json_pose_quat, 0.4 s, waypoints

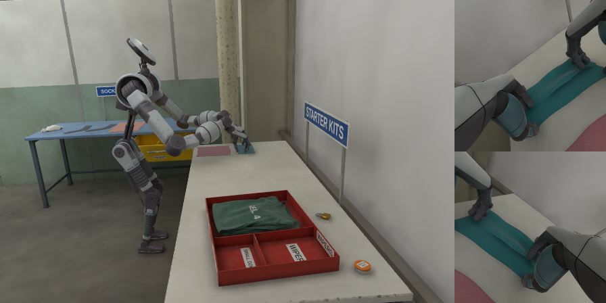R 775 -73 831, 3 0 -100, 99 11 3, 41, tips 21 27 154, 30 89 155, 6 88 154. L 770 133 830, 4 -1 -100, -100 9 -4, 40, tips 21 -28 153, 30 -88 154, 6 -88 155. Base. Camera 641 -2421 1539, 1 96 -29, 100 -2 -4
{"right": {"position": [0.775, -0.073, 0.831], "rotation": [0.011, 0.665, 0.746, 0.010], "gripper": 0.041, "thumb": [0.021, 0.027, 0.154], "index": [0.030, 0.089, 0.155], "middle": [0.006, 0.088, 0.154]}, "left": {"position": [0.770, 0.133, 0.830], "rotation": [0.011, -0.675, 0.738, -0.017], "gripper": 0.040, "thumb": [0.021, -0.028, 0.153], "index": [0.030, -0.088, 0.154], "middle": [0.006, -0.088, 0.155]}, "base": [0.000, 0.000, 0.000]}

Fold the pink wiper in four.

{"right": {"position": [0.671, -0.081, 0.851], "rotation": [0.003, 0.666, 0.746, 0.003], "middle": [0.006, 0.089, 0.155]}, "left": {"position": [0.660, 0.125, 0.848], "rotation": [-0.002, -0.676, 0.737, -0.005], "middle": [0.006, -0.089, 0.154]}}
